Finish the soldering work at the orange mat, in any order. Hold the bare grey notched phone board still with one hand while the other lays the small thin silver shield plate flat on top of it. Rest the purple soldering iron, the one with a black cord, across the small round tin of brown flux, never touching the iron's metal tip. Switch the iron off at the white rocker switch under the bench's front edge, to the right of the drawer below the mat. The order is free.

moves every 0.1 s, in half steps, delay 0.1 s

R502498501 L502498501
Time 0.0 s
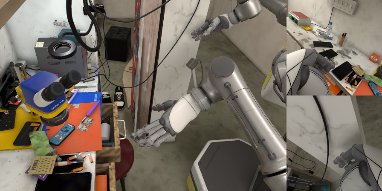C540 R572603487423553466490543590104t509490633i525612635m507613635r489613631e641564559 L511613352434565537540489591104t509510633i525388635m506387635r489387631e590597282

Lt501495501i500497499m500499500
Lt504473505i501484493m500490499r500496499
Lt511435500i503468481m499475495r498487496
Lt517406480i504464474m499462487r495468484
Lt517413466i503474478m498460478r494468482
Li501488488m499477485r494472479
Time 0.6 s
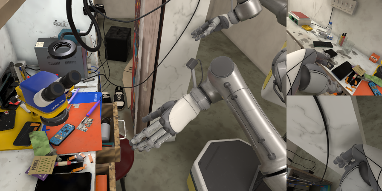C540 R572603487423553466490543590104t509490633i525612635m507613635r489613631e641564559 L511613352434566537540489591054t524420622i528352613m505349623r484358618e590597282

Li500494494m499489490r497490492
Lt502492491i501497496m500497497
Lt500502500i502505505m500529518r501515512
Lt499507500i503515513m500590515r504564521
Lt498514500i503521515m501615472r507605489
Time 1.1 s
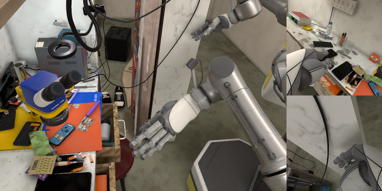C540 R572603487423553466490543590104t509490633i525612635m507613635r489613631e641564559 L511613352434566537540489591020t529400604i530355616m505373634r483368624e590597282

Lt498512498i501525515m501585440r507593445
Lt498511500i500515508r504549438
Lt499506500i499511505
hold
Li500503501r500499494
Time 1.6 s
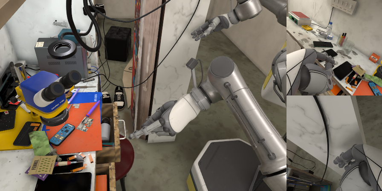C540 R572603487423553466490543590104t509490633i525612635m507613635r489613631e641564559 L511613352434566537540489591000t527414602i531381631m505458576r489460568e590597282

L504498501m500500497
L502500509504502501500t500501501
L498506520511504499500t500501500
L495512532520506497500m501500497e493514502
L493514546528510497500e495518503
